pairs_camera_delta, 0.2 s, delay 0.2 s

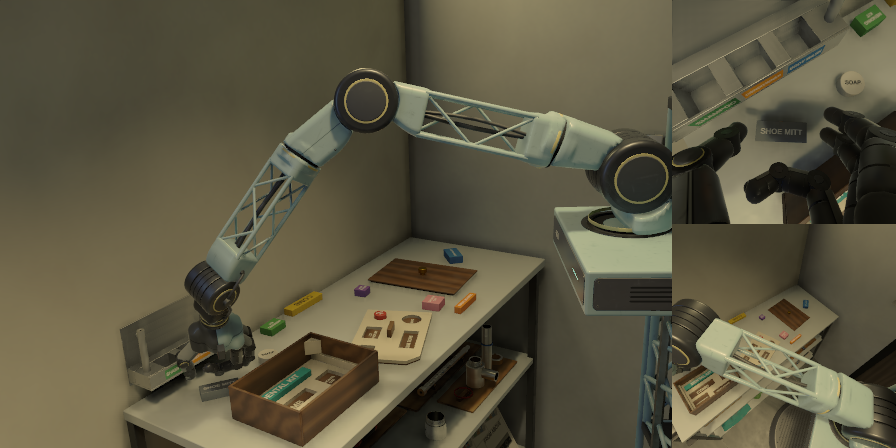R -262 315 1553, -8 69 72, 94 -18 28, 99, tips 0 -62 176, 30 61 178, 0 60 178, -30 -25 119. Camera 838, -6 -95 -31

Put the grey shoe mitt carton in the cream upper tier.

position x=+0 y=+17 z=+6 rotation rx=+0.5 ry=-0.2 rz=+0.6 grip=+1 thumb thumb_x=+0 thumb_y=+0 thumb_z=+0 index index_x=+0 index_y=+0 index_z=+0 middle middle_x=+0 middle_y=+0 middle_z=+0 ring ring_x=+0 ring_y=+0 ring_z=+1
